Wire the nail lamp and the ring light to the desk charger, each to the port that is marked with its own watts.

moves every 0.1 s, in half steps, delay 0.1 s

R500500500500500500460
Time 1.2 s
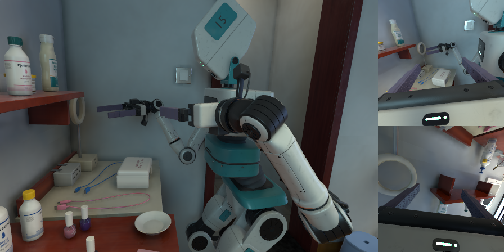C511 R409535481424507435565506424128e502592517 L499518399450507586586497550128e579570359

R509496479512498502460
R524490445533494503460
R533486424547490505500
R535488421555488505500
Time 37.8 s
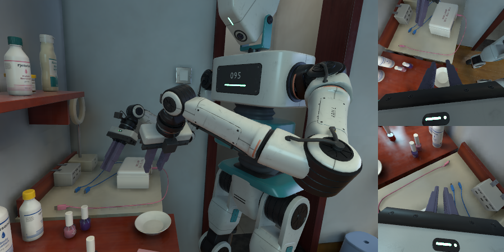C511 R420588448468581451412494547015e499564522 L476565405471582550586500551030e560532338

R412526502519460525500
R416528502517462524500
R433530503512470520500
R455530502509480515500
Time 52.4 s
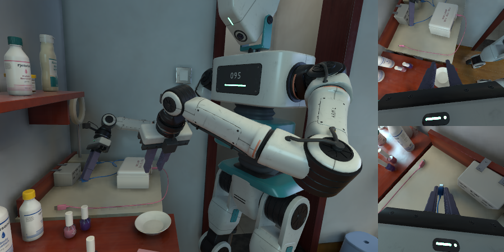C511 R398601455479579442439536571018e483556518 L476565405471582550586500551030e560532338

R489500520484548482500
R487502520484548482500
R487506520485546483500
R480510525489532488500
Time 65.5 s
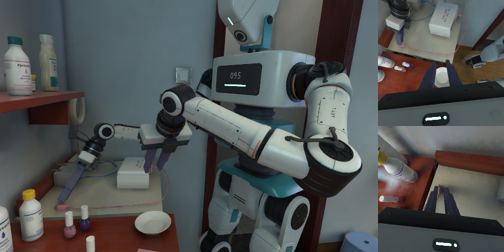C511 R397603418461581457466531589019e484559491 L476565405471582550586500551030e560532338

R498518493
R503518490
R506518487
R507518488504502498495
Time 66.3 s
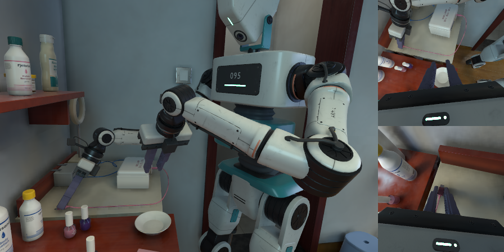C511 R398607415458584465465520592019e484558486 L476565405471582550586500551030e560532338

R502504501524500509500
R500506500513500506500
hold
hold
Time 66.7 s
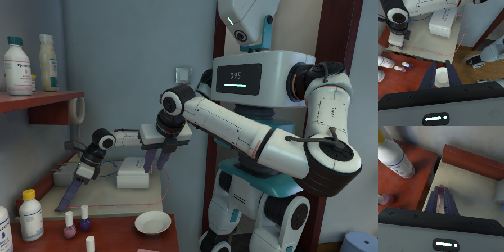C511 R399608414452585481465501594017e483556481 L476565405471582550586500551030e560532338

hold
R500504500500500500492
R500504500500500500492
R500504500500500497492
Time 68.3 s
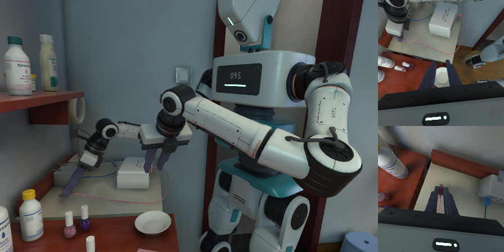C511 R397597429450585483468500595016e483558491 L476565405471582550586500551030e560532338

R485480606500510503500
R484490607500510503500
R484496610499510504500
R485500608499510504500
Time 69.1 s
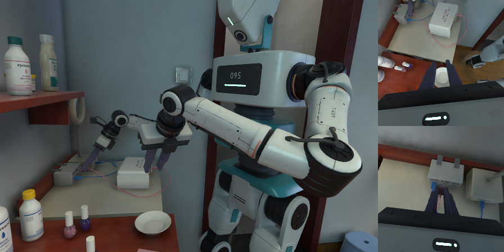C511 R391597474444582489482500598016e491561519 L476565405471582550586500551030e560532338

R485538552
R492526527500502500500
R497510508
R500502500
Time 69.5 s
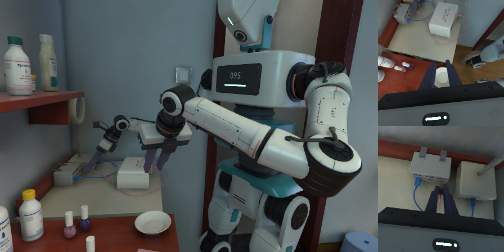C511 R389603481444582490483500599016e492561523 L476565405471582550586500551030e560532338

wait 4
R501500498
hold
hold
R500500500
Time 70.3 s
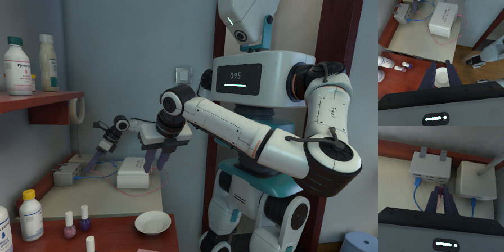C511 R389603481444582490483500599016e492561522 L476565405471582550586500551030e560532338

hold
R498500499
R492498497500498503500
R489498494
R488498496500500503500
R488500496
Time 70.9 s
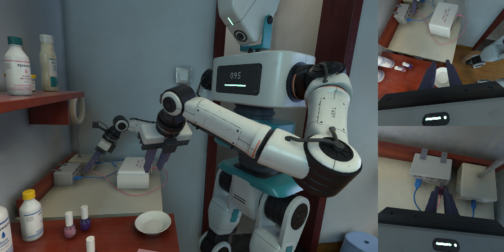C511 R387602480442581490482500598016e491561522 L476565405471582550586500551030e560532338

R490500497
R490500497
R487500497
R484500498
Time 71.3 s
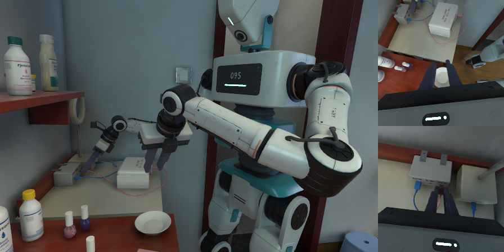C511 R386602480443581490483499598016e490560520 L477565405471582550586500551030e560532338

R480500497
R478500495
R480500497
hold
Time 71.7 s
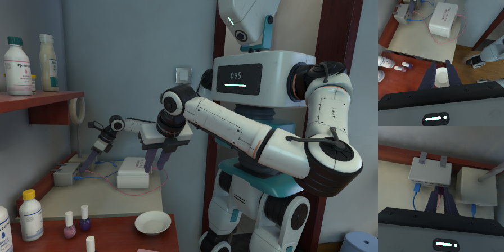C511 R384602480444582490483499598016e488559519 L477565405471582550586500551030e560532338

hold
R494500498
R503500500
hold
hold
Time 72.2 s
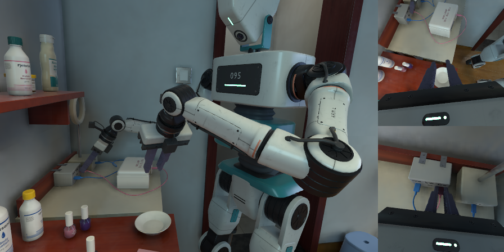C511 R384602480442581490483499598016e489560520 L476565405471582550586500551030e560532338

R503498500
hold
R503498500500498500510
R503500500500498500507
hold
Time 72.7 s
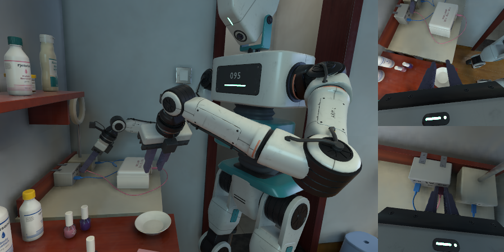C511 R384602480442581490482499598016e490560520 L476565405471582550586500551030e560532338

hold
R503498500498500499500
hold
R502496501
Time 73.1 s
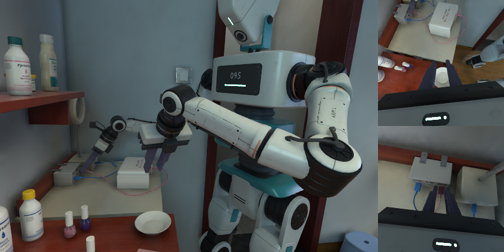C511 R385602480442581489482500598023e490560520 L476565405471582550586500551030e560532338

R512478502
R522456505500500500507
R523434506e495490522
R519424505501500498500
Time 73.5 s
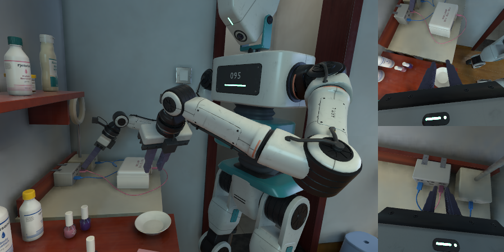C511 R388593480442581489482500598023e490559524 L476565405471582550586500551030e560532338

R516426502
R513432503
R512440502500500497500
R509452502
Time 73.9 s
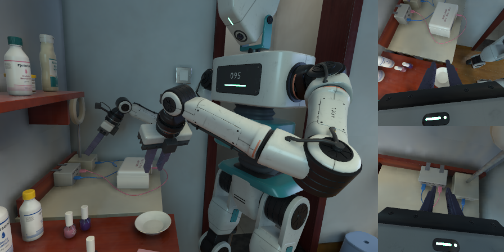C511 R392578481443581489482500598030e486556525 L476565405471582550586500551030e560532338

R507474501
hold
hold
hold
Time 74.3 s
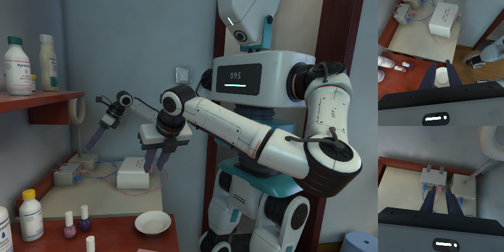C511 R393575481443582489482500598030e485555525 L476565405471582550586500551030e560532338

hold
hold
hold
hold
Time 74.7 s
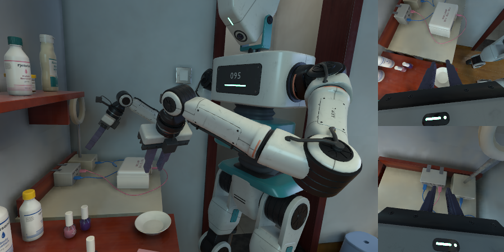C511 R392575481443582489482500598030e485555525 L476565405471582550586500551030e560532338

hold
hold
hold
hold
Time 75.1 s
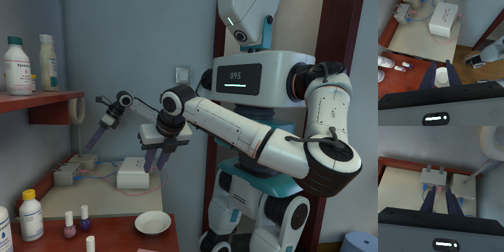C511 R392575481443582489482500598030e485555525 L476565405471582550586500551030e560532338

done
